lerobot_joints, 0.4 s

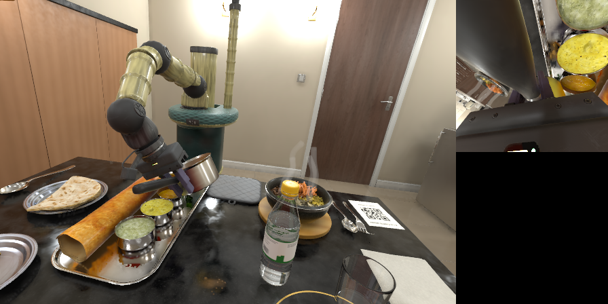R joints 5 71 24 55 9 68 4, 661 160 108, -24 50 -84, -12 -87 -48, 25. Torso joints 677. Camera 1145 326 391, -94 -12 -32, -15 99 8
{"j1.pos": 5.4, "j2.pos": 71.2, "j3.pos": 24.0, "j4.pos": 55.0, "j5.pos": 9.1, "j6.pos": 68.1, "j7.pos": 4.1, "grip.pos": 23, "t1.pos": 677.3}

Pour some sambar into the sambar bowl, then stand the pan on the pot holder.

{"j1.pos": 5.3, "j2.pos": 71.4, "j3.pos": 24.0, "j4.pos": 54.2, "j5.pos": 9.1, "j6.pos": 69.3, "j7.pos": 4.4, "grip.pos": 0, "t1.pos": 677.5}
